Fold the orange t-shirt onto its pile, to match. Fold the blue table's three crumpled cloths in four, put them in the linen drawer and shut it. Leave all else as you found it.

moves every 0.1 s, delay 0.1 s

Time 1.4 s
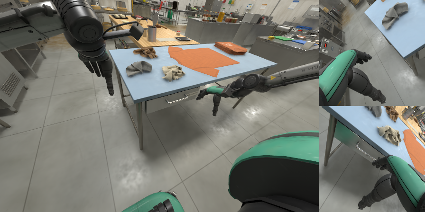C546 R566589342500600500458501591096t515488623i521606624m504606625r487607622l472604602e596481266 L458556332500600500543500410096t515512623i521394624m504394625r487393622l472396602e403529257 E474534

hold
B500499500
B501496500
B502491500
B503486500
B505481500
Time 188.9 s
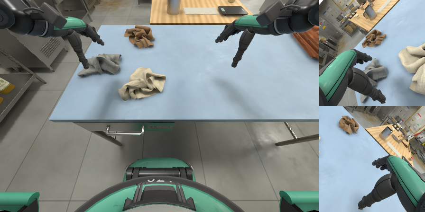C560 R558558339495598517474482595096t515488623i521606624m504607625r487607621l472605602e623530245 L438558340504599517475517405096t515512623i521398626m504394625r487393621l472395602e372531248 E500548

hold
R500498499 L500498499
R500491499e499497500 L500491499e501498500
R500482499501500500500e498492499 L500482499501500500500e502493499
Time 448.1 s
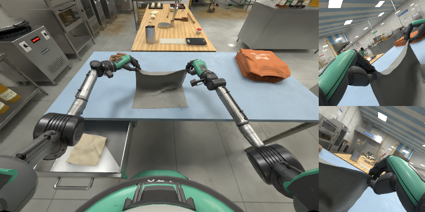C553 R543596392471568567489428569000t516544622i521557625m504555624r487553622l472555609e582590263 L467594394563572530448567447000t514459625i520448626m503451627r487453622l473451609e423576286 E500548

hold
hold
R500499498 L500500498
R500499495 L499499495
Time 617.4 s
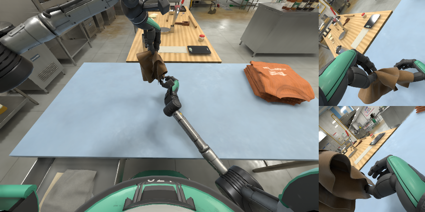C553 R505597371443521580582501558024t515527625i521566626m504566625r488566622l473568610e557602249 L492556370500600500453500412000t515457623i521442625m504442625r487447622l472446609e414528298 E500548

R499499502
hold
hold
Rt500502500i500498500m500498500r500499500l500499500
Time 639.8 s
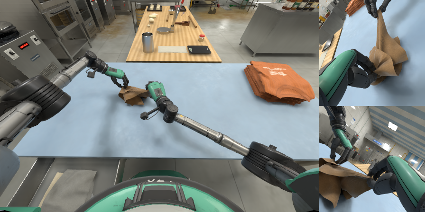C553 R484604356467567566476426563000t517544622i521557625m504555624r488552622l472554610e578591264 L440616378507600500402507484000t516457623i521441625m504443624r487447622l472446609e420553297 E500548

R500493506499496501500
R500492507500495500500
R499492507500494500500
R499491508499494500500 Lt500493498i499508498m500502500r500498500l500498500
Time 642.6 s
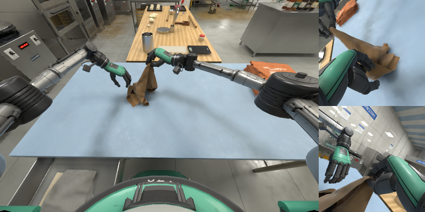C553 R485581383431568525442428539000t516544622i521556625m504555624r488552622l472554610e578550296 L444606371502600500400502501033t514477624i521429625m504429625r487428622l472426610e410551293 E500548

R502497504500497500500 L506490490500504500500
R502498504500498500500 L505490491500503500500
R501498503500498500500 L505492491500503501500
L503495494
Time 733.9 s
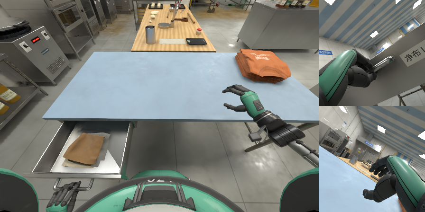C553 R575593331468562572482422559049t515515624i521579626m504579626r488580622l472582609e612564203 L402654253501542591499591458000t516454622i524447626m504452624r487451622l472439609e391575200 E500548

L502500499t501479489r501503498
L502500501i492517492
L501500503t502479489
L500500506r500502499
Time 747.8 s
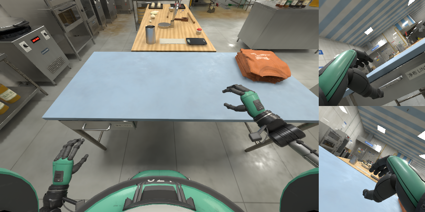C553 R575593331468562572482422559049t515515624i521579626m504579626r488580622l472582609e613564203 L408631286504550587498587450081t515501625i521406626m504406625r487406622l473406607e373553216 E500548

hold
hold
hold
hold
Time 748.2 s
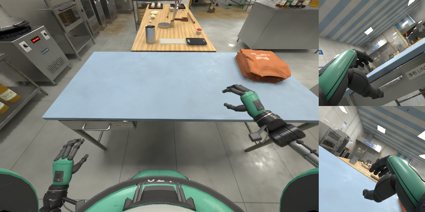C553 R575593331468562572482422559049t515515624i521579626m504579626r488580622l472582609e613564203 L408631287504550587498587450081t515501625i521406626m504406625r487406622l473406607e373553216 E500548

done
